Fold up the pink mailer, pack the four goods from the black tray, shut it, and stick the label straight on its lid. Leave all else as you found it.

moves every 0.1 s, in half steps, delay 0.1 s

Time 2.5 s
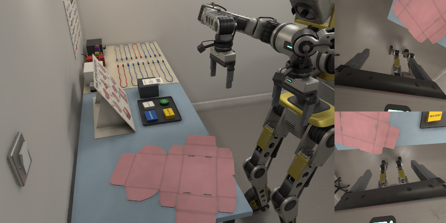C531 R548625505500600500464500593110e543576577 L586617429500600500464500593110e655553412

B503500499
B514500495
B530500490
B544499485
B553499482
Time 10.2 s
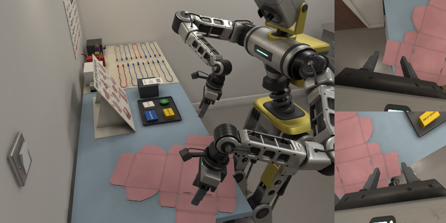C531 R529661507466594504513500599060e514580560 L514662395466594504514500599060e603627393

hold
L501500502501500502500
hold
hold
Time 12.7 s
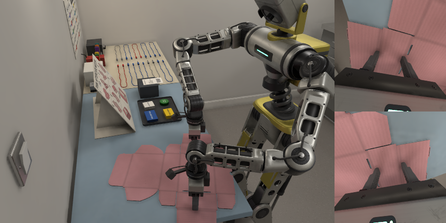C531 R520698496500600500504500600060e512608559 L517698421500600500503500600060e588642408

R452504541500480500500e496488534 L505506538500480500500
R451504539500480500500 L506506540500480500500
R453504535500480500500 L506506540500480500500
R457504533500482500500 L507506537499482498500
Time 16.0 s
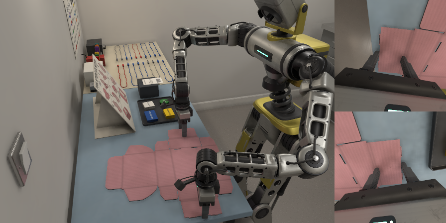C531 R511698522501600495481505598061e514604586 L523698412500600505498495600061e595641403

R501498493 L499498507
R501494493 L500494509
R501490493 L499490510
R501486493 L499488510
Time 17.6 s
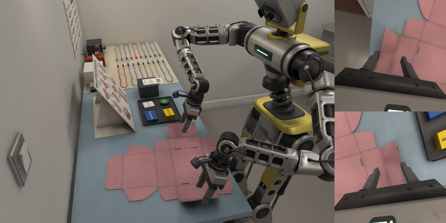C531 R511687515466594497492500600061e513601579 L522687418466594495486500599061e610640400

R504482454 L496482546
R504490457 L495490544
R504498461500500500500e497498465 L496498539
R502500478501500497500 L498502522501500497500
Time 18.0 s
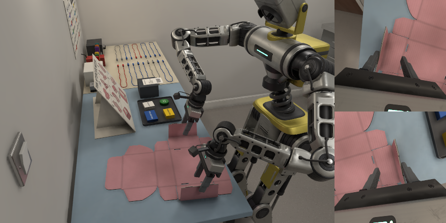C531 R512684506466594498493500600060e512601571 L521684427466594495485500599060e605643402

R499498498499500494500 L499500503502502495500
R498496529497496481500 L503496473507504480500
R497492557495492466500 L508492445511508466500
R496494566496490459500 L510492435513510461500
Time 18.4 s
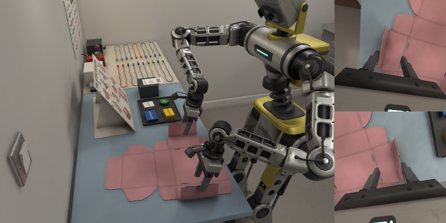C531 R512683509476597497491501600060e512600572 L521683425476597498487499599060e602643403

R491498558496488463500 L502496442510510465500
R465498524499486473500 L469498469507512476500
R439496488501486486500 L436498499501514486500
R424498462501492493500e487504448 L419498522
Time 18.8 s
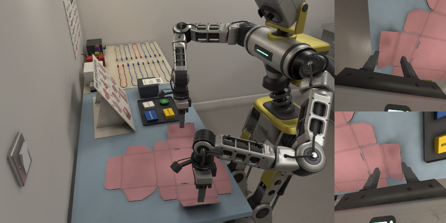C531 R504682516500600494482506598060e514599585 L515682416499600506497494600060e587637405

R425502452e488506441 L417500532499502498500
R433510450e489518435 L425510535
R445526455501500502500e494526439 L437524535
R464552460e498536444 L456550531
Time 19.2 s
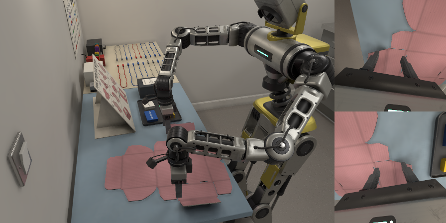C531 R491684507502600494481506598060e512601575 L501684422501600506498494600060e574635413

R482568467e502544446 L474570528
R494564481 L489566517
R498544492 L498544508
R499522498 L499522503
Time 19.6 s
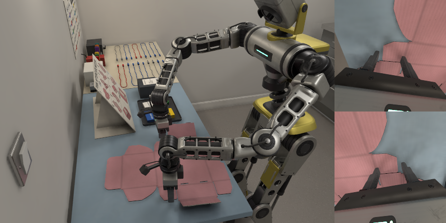C531 R488697501501600494481506598060e513611564 L496697427500600506498494600060e568638422

R502508499
R500502500 L500502500
hold
hold
R498502492 L496502509
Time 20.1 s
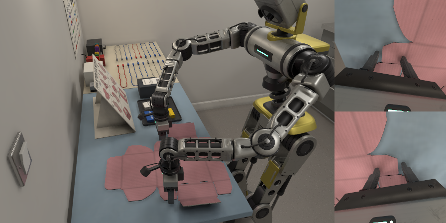C531 R488698501501600494481506598060e513611563 L496698427500600506498494600060e568638422

R496500484 L493502516
R497500481 L493500516
R499500489 L497500511
R501496493 L498498508
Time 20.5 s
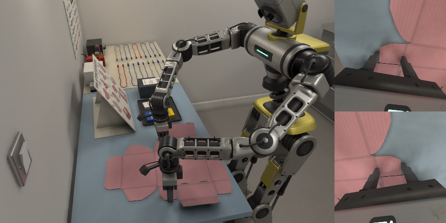C531 R487698499501600495481505598060e513612561 L495698429500600505497495600061e567638423

R502492495 L498492508502502503500
R501484493496500509500 L498486508501500511500
R500478491495500519500 L499480507502500520500
R500476488492504527500 L497476511503496526500
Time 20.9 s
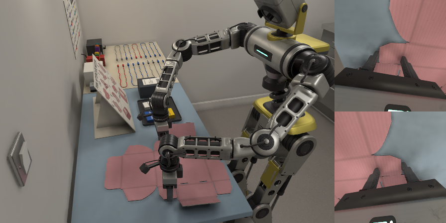C531 R487696499496600494481505598061e512609563 L495696429495600504497495600061e571640420

R501474486490510531500 L496476514505490529500
R499472482483516528500e497470515 L494472517510484531500e546518472
R499468478478520522500 L493470520517480527500e540514478
R500464475474514510500 L494464526523486517500
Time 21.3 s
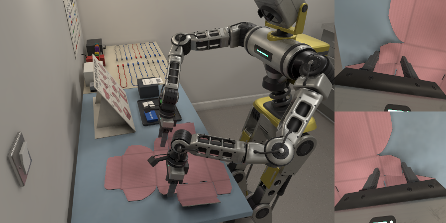C531 R487691497478597490487508599061e512604565 L494691431476597505491492599061e578643415

R504462470471504502500 L495462532529496507500
R504466466470498499500 L497468536530504504500
R505474460471494498494 L498476538528506505494
R506488458483494498500 L498488542517504502500
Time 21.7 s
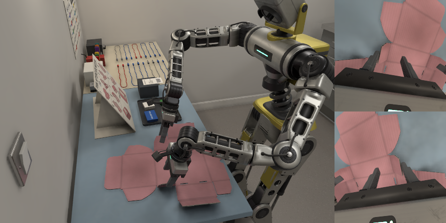C531 R487684491473592472492527596060e512602571 L493684436468592521487474596060e581644414

R504500459495496498479 L496498543506502499480
R504512461499496494500 L495512540502504492500
R504524466499496487488 L496524534501506486488
R504536470501494481500 L497536531502508483500
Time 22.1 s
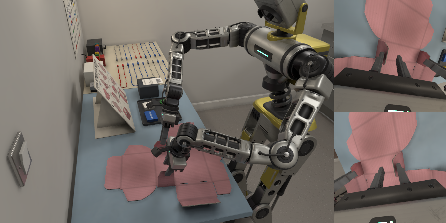C531 R488683483476590465490534594034e512605568 L492683445470591530490466593035e579645417

R503544473502492478500 L498544526503508480500
R502548478503492476500 L499548519503508476500
R501546486503492476500e511540457 L499544514503508476500
R501530493501492481500 L500530509501506481500
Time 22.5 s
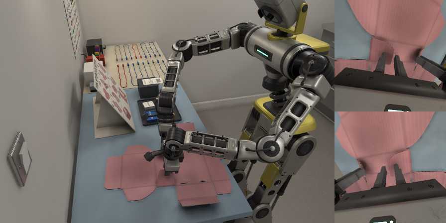C531 R489693476496594465491534594022e514615557 L492693451488594533490466593023e569643426

R501514497500494488497 L499514503500504488497
hold
R501506497 L499506503
R500486504 L501486497
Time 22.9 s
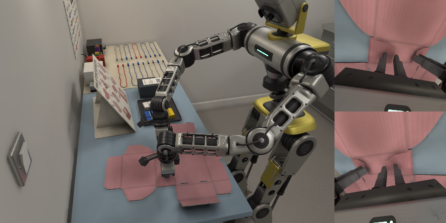C531 R489695476504594466490534594020e515616555 L492695452496594533490466594020e566641428

R498464513500500500515 L502464487502500499515
R496450525 L503450476
R497452531500500500519 L503454469501500502529
R497466536 L503466464
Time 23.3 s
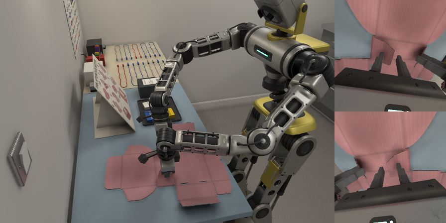C531 R489688480504594466490534594049e513611562 L492688448496594534490466593050e567639424

R503480537501500502505 L511478462500500500505
R541490532505500502500e496472534 L546490477495500498500
R585498526512500500500e496464521 L586498491487500498500
R605502529517498502500e498472517 L607504491483502498500
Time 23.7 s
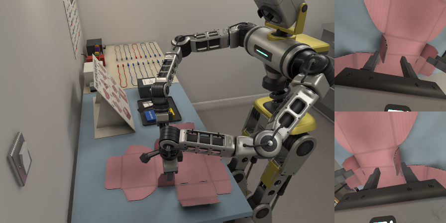C531 R491684486503595468490533594059e512607569 L497683442496594533490467594059e570639420

R604506534517494502500e499478510 L610508484483504498500
R600510540517494502500 L608510481483506498500
R599512543519494501500 L607512479483508498500e585498451
R599510543520492503500 L608512477480508497500
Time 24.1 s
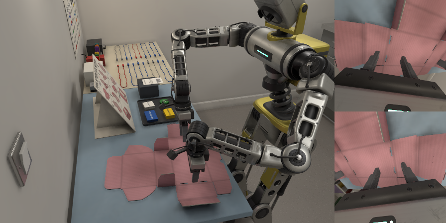C531 R516685495502598481486519597059e512601571 L522685439498598519493481598059e594644406

R596516545519492501500 L605516476482508496500
R576536542514494501500 L586536473487506498500
R553556537509496500500e501528490 L561556473493504499500
R529556523e503530489 L531556483
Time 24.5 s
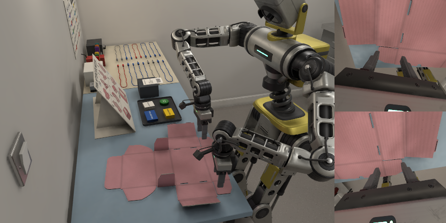C531 R534691504501600493481507598059e512604569 L542691434499600507497493600059e610641400

R508540507 L509542495
R500522500 L501522502499500498500
hold
hold
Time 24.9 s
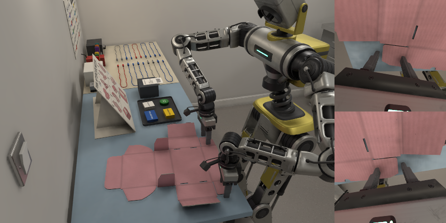C531 R537698506501600494481506598059e512607568 L545698432500600506498494600059e611642400

R502502492500500500500 L499502510
R503502485 L498502517
R504500482 L499500519
R502500487 L500500512
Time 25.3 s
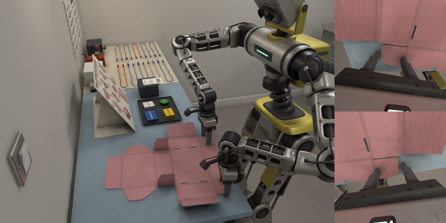C531 R537698505501600495481505598059e512608566 L545698434500600505498495600059e610643401

R500496491 L499498507
R500492491497500502500 L499492507501502502500
R500484491494500510500 L498484508501502511500
R501478490494502517500 L499480510503500521500
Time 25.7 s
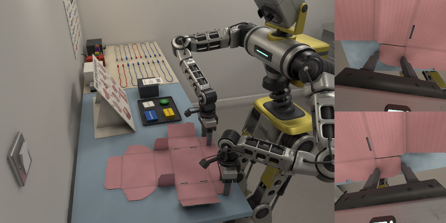C531 R537698504500600495481505598059e512608565 L545697435500600505498495600060e610643401

R500476488491504525500 L500478512504496528500
R498474485490508531500 L496476514506490531500
R497472481483516528500e501496481 L494474517512484530500
R496468477478522522500 L494470522516480525500
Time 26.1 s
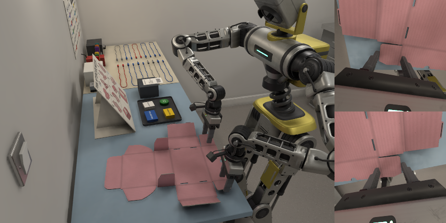C531 R537692503480598491485506599060e512606562 L544692436479598505493494600060e620639398

R499464473475514512500 L494464526523486517500
R503460469470504503500 L495462532530496509500
R504466466470498499500 L496468534531504503500
R504476461471494498495 L497476540527506503495
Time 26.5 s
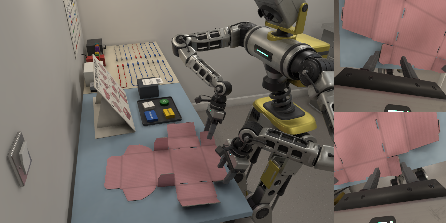C531 R537686499472593478493521597059e512606564 L543685440468593516487479597059e624636397

R504488459483494498500 L496486543517504502500
R504498459495496498480e501502470 L496498541507502501480
R503512460499496494500e500500468 L496514539503504494500
R503524464501496486488 L498524533501506486488
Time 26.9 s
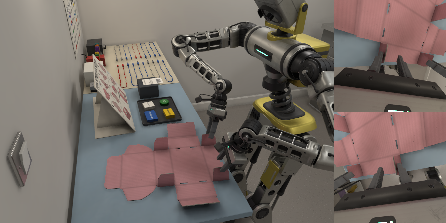C531 R538683490475590465490534594034e512607564 L542682449468590529490466593034e623638398

R504536470501494481500 L497536531501506481500
R504544475502492478500 L497544527502508478500
R503548480503490476500 L500548521503508476500
R501544486503490476500 L499544514503508476500
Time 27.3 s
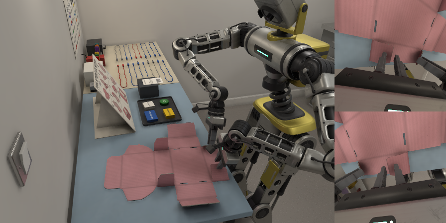C531 R539690483488593465490534594022e513610560 L542689456481593532490466593022e615645403

R500528491501494481500 L499530507501508481500
R498512497500496488497 L499512503500506488497
R499510498 L499510503
R500504496 L499506503
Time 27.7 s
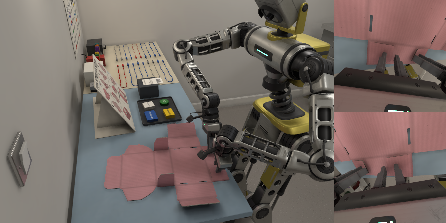C531 R539695482503594467490533594019e513611560 L542695457496594533490467594019e608648406

R499486503e497486506 L501486497
R498464513497500499515e494468517 L502464487503500501515
R497452524 L503450476
R497452531500500500533 L503454469500500500530
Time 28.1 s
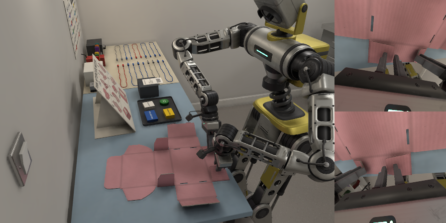C531 R539692483503594466490534593021e512608561 L542692456497594534490466594025e608647405

R497466536 L502466462
R497476536501498502500 L502480462499500503495
R498466522500488504500 L502496474493498513500
R500454504500472509508 L499506487487494526493
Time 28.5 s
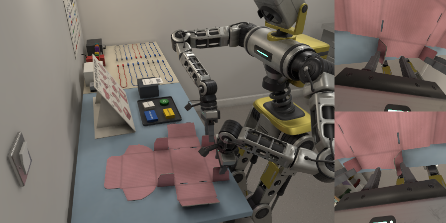C531 R538684490503594466489534593054e512602570 L542684448496594534490466594053e610642400

R502464492503446517500 L500512491482494533500
R505484484504422523505e499456462 L498512492482494533496
R504498477503412526500 L498512492481494531500
R504502477504412528506 L498510492482494533495
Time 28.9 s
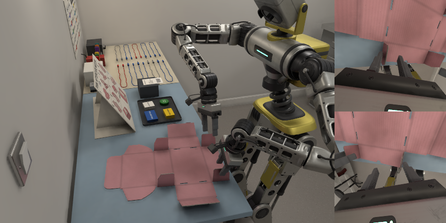C531 R538677489505595469445528578067e511592564 L542686446472594520493477597042e621639399

R505502476502412529500 L499510494483494532500
R505500476502410529506e508478452 L499510494483494532496
R504502477503410526500e509478454 L498512492482494533500
R504508477502416524508e510486456 L498510492482494533496
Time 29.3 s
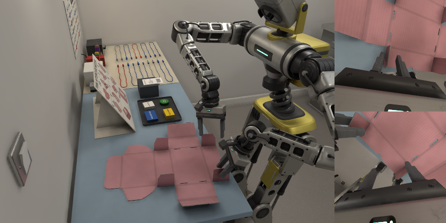C531 R540677484504596474404511526079e513588554 L542689444450586506493489599033e630640400

R505530468499440514500e507516455 L496510493482494533500
R507554455497468502509 L499510494483494530500
R507572446496486493500 L500506496490496519500
R508578448497494490500 L499502498
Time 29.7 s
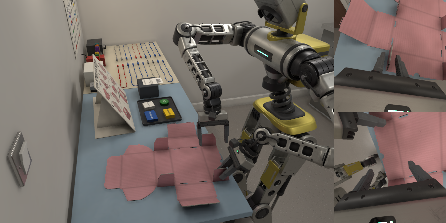C531 R541683477506597475401503490096e514592547 L542690443433574494490499599029e636642403

R505564468498498492500 L499500498498500501500
R501544490
R500524500
hold
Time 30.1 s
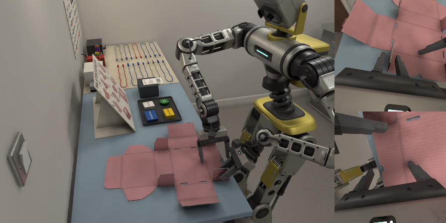C531 R542696470511596473401508487096e516604541 L542690443431572493490500599029e637643404

hold
hold
hold
hold
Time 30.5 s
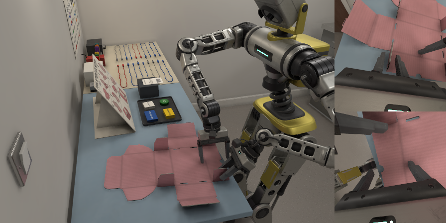C531 R542696470510596473401506487096e516604541 L542691443431572493490500599029e637643404

L496500497
hold
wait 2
L496502497500500500486
L494502497500502500472
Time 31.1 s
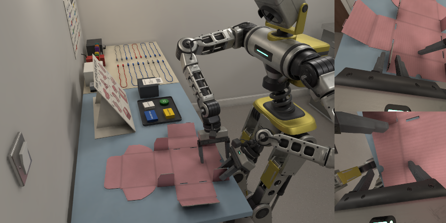C531 R542696470509596473401506487096e516604541 L541690443431572493490500599029e637643404

hold
hold
hold
L498502497501498497500
L496500497501498490500
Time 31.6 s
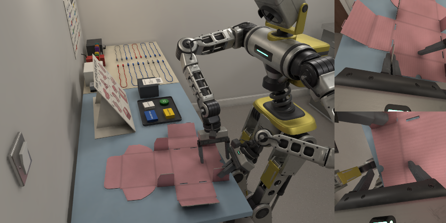C531 R542696470509596473401506487096e516604541 L541691443431572493490500600002e637643404

L494498497500500479500
L488496495502498462500
L484496495504498450500
L481496495504498441500
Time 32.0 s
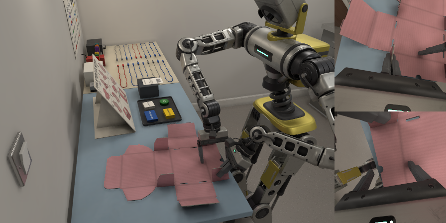C531 R542696470509596473401506487096e516604541 L540690442443582495490500600002e629644403

L479498496504500436500
L479500496504500434500
R499510503503500496486 L477504496504500434500e377496529
R493502499502504503500 L478506498504500434500e379472521
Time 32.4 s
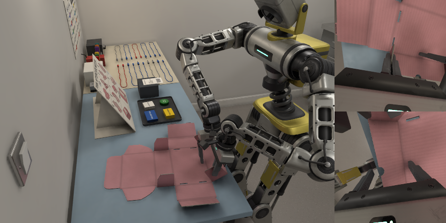C531 R542696469509596473401506487096e516604541 L535688442484599499490500600002e605648407

R484494493500508512460 L480508497504500436500e385456520
R476492490499506510468 L483510498504500445500e404456521
R475498491499502503470 L486508499504498457500e426462523
R475502491 L493506499501498477500e459478516
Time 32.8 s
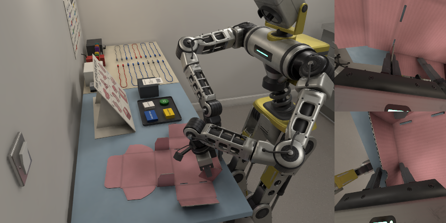C531 R538696468502596473400499490035e517602539 L531689441534594504491499600002e577639412

R482504492501500497474 L497504502499500494516
R482506492 L499504503500500500500
R487512498 L496494505502500503514
R488516502e500508500 L498486501e500488488
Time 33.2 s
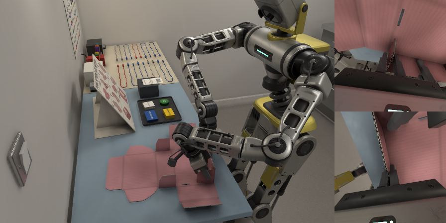C531 R533695466501596473400499490003e517603539 L530689441541591503490501600022e575637413

R492522502 L497470499e495472482
R493532504 L491444496e486450476
R495538503 L480430493503506501511e477434476
R495540503 L457448485508534507500e466422484
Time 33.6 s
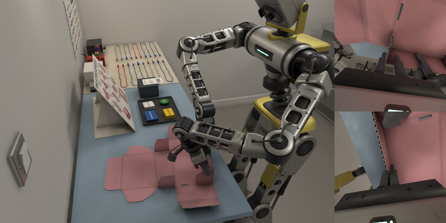C531 R533695466503596473400500490003e517602539 L530682441540592503490501600022e574631410

L436478479512564514511e461426499
L423494476516580516500e464448513
L418498477517584518513
L420502480518584520500
